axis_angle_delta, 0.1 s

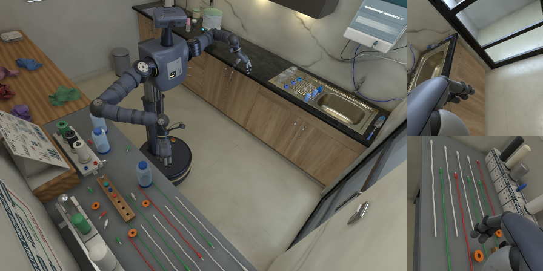R 494 -427 1076, 0 0 -100, 77 -64 0, 66, tips 15 6 124, 24 87 126, 6 87 126, -10 40 66, -21 39 60. L 361 430 1210, 0 0 -100, -94 -34 0, 96, tips 15 12 123, 21 -106 124, 4 -106 125, -13 -107 122, -28 -104 102. Base. Camera 1021 -914 2079, -37 56 -74, 76 64 11

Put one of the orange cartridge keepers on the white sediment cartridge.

right position: 0.1 -0.1 -0.1; rotation: 0.88 0.31 0.35 0.1; gripper: 6.7; thumb: 0.0 -0.1 0.0; index: 0.0 0.0 0.0; middle: 0.0 0.0 0.0; ring: 0.0 0.0 -0.1; little: 0.0 0.0 0.0
left position: 0.0 -0.1 0.0; rotation: 0.96 0.22 0.15 0.1
base: 4.9 -0.3 -7.0
